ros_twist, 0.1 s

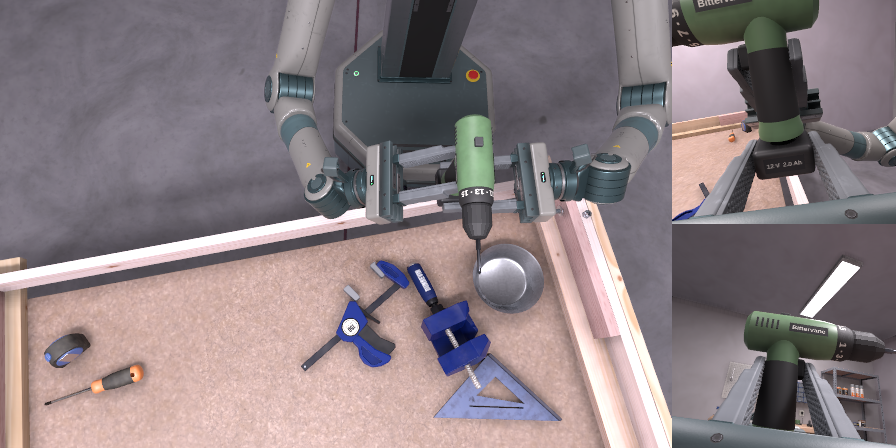R 606 -45 328, 1 82 57, 100 0 -1, 47. L 601 -51 229, 6 -100 -7, -100 -6 1, 62. Camera 909 -225 1050, -28 -2 -96, -3 100 -1

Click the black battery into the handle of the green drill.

right_twist: {linear: {x: 0.000, y: 0.000, z: 0.000}, angular: {x: 0.00, y: 0.00, z: 0.00}}
right_gripper: {position: 0.038}
left_twist: {linear: {x: -0.004, y: 0.004, z: 0.010}, angular: {x: 0.04, y: -0.01, z: -0.08}}
left_gripper: {position: 0.052}
